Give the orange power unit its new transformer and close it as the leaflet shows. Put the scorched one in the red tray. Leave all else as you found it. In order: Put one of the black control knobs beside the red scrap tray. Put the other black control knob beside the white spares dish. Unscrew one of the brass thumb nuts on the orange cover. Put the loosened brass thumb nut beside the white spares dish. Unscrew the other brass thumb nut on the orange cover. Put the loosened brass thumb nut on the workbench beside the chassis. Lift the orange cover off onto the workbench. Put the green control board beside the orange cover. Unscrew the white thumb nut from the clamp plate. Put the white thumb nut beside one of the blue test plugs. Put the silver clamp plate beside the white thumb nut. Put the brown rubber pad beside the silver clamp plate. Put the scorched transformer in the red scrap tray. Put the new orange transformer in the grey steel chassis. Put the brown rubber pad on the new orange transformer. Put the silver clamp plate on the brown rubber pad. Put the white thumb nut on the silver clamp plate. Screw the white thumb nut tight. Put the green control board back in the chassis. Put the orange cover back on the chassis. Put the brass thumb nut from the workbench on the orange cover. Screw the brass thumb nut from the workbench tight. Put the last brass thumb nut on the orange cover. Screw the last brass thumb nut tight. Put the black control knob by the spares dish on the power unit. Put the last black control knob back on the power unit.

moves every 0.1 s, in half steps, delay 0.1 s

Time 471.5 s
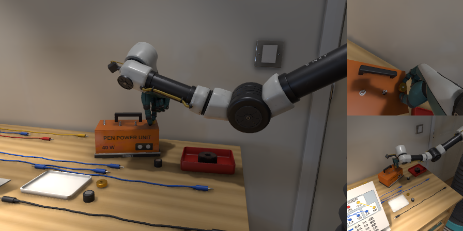C514 R482556459500600500532500595016t512525624i517568625m506543568r490541559l479539554e545532404

Rt502500501m500501504r500500502l500500502
Rl501499503
Ri499500500r500500502
Rr500500502
Rr500500502
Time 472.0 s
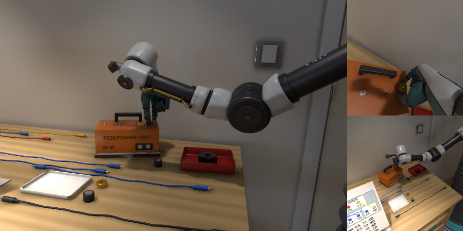C514 R482556459500600500532500595018t515524625i515570625m506543574r490541564l479539559e545532404

R502494498r500500502
hold
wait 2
R502484498
R501470496
R499460490500492500500
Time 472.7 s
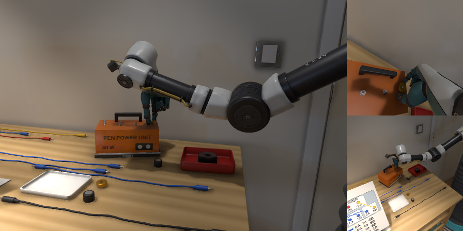C514 R482554459500600500532500595018t515524625i515570625m506543574r490541566l479539559e544532404

R495460478500480500500
R484474456500456500500
R472488431500434500500
R465498412500414500500
R462498404500404500500
